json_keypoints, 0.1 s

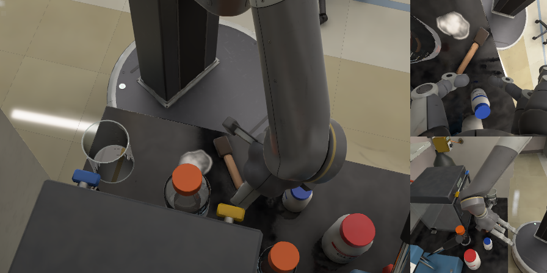R 410 -280 56, -22 14 -97, -9 98 16, 38, tips 0 -31 158, 30 124 157, 0 30 160, -30 124 157. Camera 547 -603 920, -27 31 -91, 72 70 3
{"arm": {"points": [435.5, -297.1, 172.2, 412.1, -308.6, 51.6, 407.0, -251.9, 61.0], "thumb": [0.0, -31.4, 157.9], "index": [30.3, 124.4, 156.8], "middle": [0.0, 29.6, 160.1], "ring": [-30.3, 124.4, 156.8]}}

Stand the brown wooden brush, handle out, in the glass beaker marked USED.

{"arm": {"points": [425.0, -303.5, 154.6, 407.5, -324.9, 34.3, 396.7, -268.1, 39.8], "thumb": [0.0, -31.4, 158.0], "index": [30.3, 124.5, 156.7], "middle": [0.0, 30.2, 159.9], "ring": [-30.3, 124.5, 156.7]}}
